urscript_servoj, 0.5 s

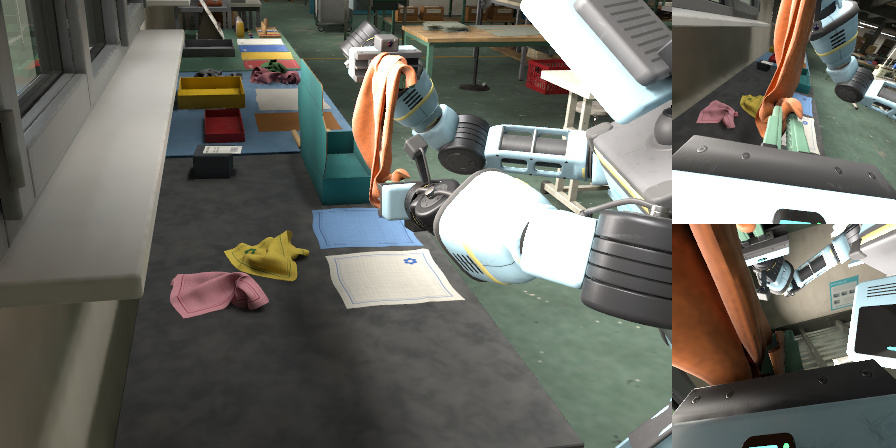R joints 110 20 -35 70 135 -83 136, 523 -48 498, -33 94 -8, -94 -33 1, 4. L joints 144 41 -115 113 55 6 49, 528 -10 336, 32 -93 -17, -94 -33 -1, 8. Torso joints 396. Base. Camera 553 1015 710, 6 -92 -40, -100 -7 2
servoj([1.9241, 0.3473, -0.6089, 1.2267, 2.3510, -1.4531, 2.3785]) # right
rq_move(245) # right
servoj([2.5147, 0.7071, -2.0032, 1.9745, 0.9642, 0.0992, 0.8613]) # left
rq_move(237) # left
set_torso([0.396])
set_base([0.000, 0.000, 0.0000])

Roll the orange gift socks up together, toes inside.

servoj([1.9278, 0.3476, -0.6123, 1.2244, 2.3477, -1.4581, 2.3785]) # right
rq_move(255) # right
rq_move(224) # left
